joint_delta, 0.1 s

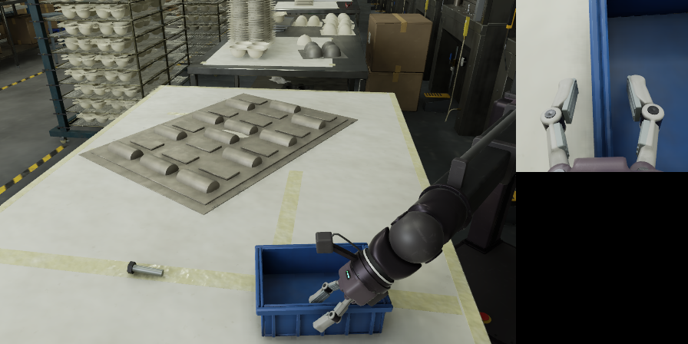R joints -12 206 206 -34 -61 -125, 1034 104 856, 57 -38 -73, -56 -83 0, 40. Torso joints 499. Camera 1385 450 1364, -50 -73 -47, -82 58 -2

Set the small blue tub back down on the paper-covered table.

R498498498489505507530
